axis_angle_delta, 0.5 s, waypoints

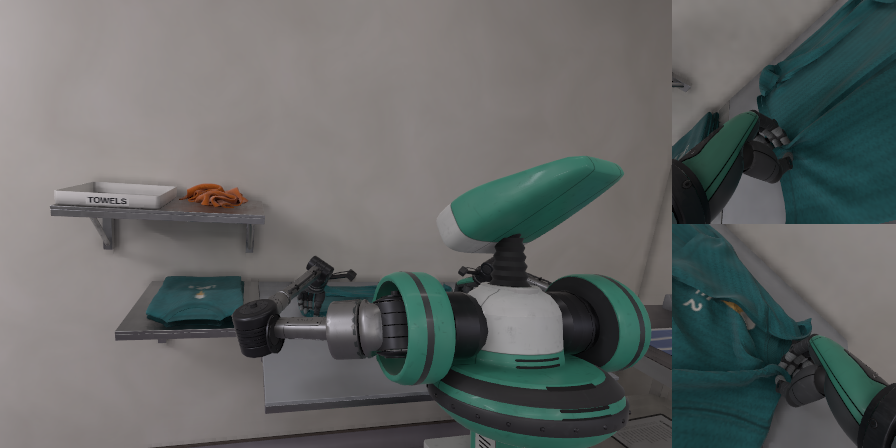R 669 -306 835, 1 0 -100, 100 6 1, 8, tips 17 40 120, 20 62 123, 4 64 124, -13 64 122, -28 66 109. L 617 264 834, 2 -1 -100, -100 1 -2, 13, tips 17 -39 120, 21 -65 124, 4 -69 124, -13 -68 122, -28 -70 109. Base. Camera -484 488 1354, 95 -23 -19, -22 -97 9

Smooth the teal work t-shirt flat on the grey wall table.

right position: 0.0 0.0 -0.5; rotation: -0.07 0.95 -0.30 0.9; gripper: 2.1; thumb: -0.1 -1.3 0.3; index: 0.1 0.4 0.2; middle: 0.0 0.2 0.1; ring: 0.0 0.0 0.0; little: 0.1 0.0 0.0
left position: 0.0 0.0 -0.6; rotation: 0.70 0.71 0.13 0.8; gripper: 2.5; thumb: -0.2 1.2 0.4; index: 0.0 -0.4 0.2; middle: 0.0 -0.1 0.2; ring: 0.0 0.1 0.0; little: 0.0 0.1 0.0
base: 0.0 0.0 0.0
